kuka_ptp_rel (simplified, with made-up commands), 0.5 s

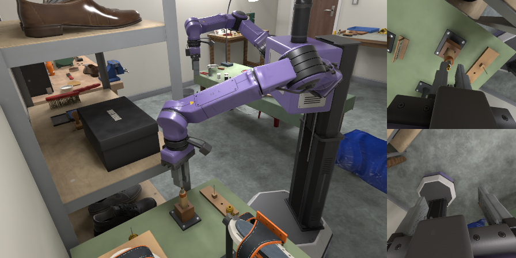R joints 141 60 51 111 80 109 -172, 453 -280 1076, 0 0 -100, 0 -100 0, 94. L joints 129 47 26 75 -31 -80 -12, 567 437 951, 0 0 -100, -66 -75 0, 18. Torso joints 744. Base. Camera 547 1048 1454, -4 -88 -48, -100 8 -6

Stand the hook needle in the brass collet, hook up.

R: PTP_REL {A1 -0.23, A2 -0.22, A3 0.03, A4 -0.26, A5 0.09, A6 -0.13, A7 -0.02}
L: PTP_REL {A1 11.80, A2 7.55, A3 -8.87, A4 25.53, A5 -14.45, A6 8.93, A7 12.73}
